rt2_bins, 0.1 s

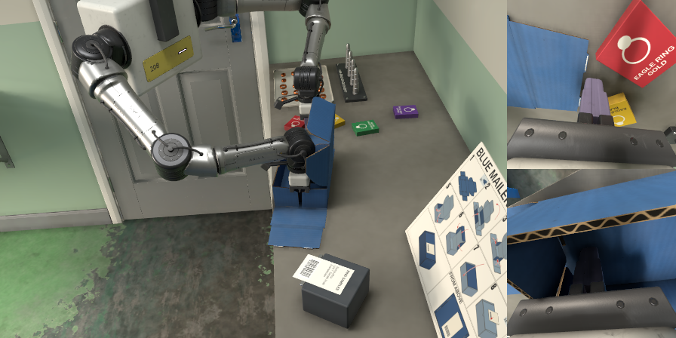R 599 -69 836, 2 -1 -100, -43 90 -1, 0. L 438 238 851, 3 2 -100, -43 90 0, 0. Base. Camera 1242 -996 1776, -53 61 -59, 80 59 -11

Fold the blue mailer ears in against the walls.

0 128 128 128 128 128 128 255 128 128 128 128 128 128 254 128 128 128
